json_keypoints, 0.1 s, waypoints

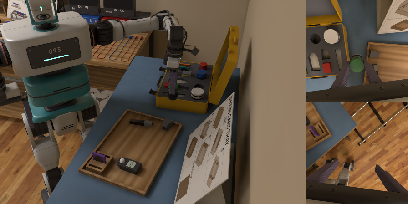R 372 -236 219, 0 0 -100, 0 -100 0, 128. L 348 437 159, 0 -1 -100, 77 -63 1, 44. Base. Camera 1299 -187 934, -70 38 -60, 48 88 0
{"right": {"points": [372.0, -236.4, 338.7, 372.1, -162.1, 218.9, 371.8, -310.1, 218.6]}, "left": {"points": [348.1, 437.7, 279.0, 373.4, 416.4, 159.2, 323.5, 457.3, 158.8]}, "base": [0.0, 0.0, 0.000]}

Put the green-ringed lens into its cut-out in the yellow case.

{"right": {"points": [371.9, -236.4, 338.6, 372.0, -162.3, 218.7, 371.8, -310.3, 218.6]}, "left": {"points": [337.1, 469.8, 280.5, 358.1, 452.1, 160.5, 316.1, 486.7, 160.4]}, "base": [0.0, 0.0, -0.001]}
